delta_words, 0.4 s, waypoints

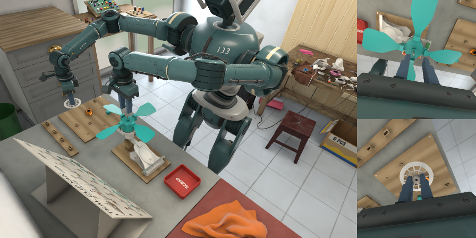R -445 693 861, 1 100 -1, -47 1 88, 17. L -160 579 696, 0 100 0, -74 0 67, 29. Base. Camera 1615, 5 67 74, 100 -7 0

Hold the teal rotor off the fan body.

R left 27 down 77 away 15 cw 5 close 17 L right 0 tipaway 0 B500500500
